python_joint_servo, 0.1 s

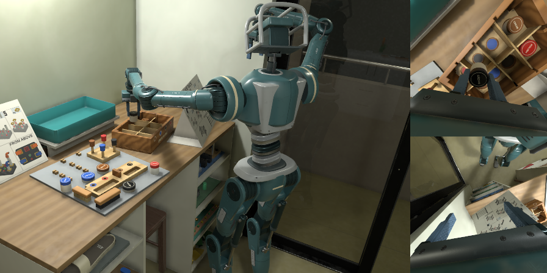R joints -21 142 61 103 -37 98 -145, 330 -172 472, 0 1 -100, -34 94 0, 110. L joints 76 40 -68 56 -106 95 -6, 589 365 144, 0 0 -100, -32 -95 0, 39. Torso joints 490. Base. Camera -1042 1043 869, 74 -51 -43, -54 -84 7
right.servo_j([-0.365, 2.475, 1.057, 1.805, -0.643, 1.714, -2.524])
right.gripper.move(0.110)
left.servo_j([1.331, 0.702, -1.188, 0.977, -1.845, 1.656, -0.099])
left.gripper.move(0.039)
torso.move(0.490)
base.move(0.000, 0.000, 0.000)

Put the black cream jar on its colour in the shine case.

right.servo_j([-0.365, 2.474, 1.057, 1.805, -0.643, 1.715, -2.525])
left.servo_j([1.326, 0.697, -1.192, 0.964, -1.850, 1.639, -0.106])
left.gripper.move(0.029)
